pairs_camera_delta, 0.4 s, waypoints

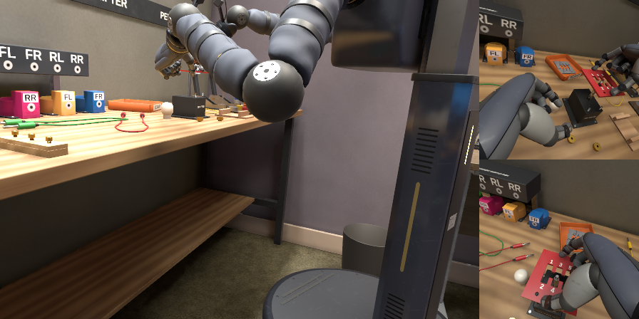R -156 -292 1087, -26 94 -23, -91 -16 38, 49, tips 15 4 125, 15 90 125, 6 45 63, -10 43 56, -22 41 51. L -149 -237 935, 29 41 86, 91 15 -38, 17, tips 15 -24 124, 15 -69 125, 6 -44 75, -10 -40 66, -21 -39 59. Base. Camera 882, 7 -97 -22

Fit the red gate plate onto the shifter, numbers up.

R: position x=-3 y=+39 z=+9 rotation rx=+0.1 ry=+0.0 rz=+0.0 grip=-15 thumb thumb_x=+0 thumb_y=+18 thumb_z=+0 index index_x=+1 index_y=-17 index_z=+0 middle middle_x=+0 middle_y=+0 middle_z=+0 ring ring_x=+0 ring_y=+0 ring_z=+0 little little_x=+1 little_y=-1 little_z=+1 | L: position x=+0 y=+0 z=+0 grip=+1 thumb thumb_x=+0 thumb_y=+0 thumb_z=+0 index index_x=+0 index_y=+0 index_z=+0 middle middle_x=+0 middle_y=+0 middle_z=+0 ring ring_x=+0 ring_y=+0 ring_z=+0 little little_x=+0 little_y=+0 little_z=+0 | base forward=+0 left=+0 turn_left=+0.0
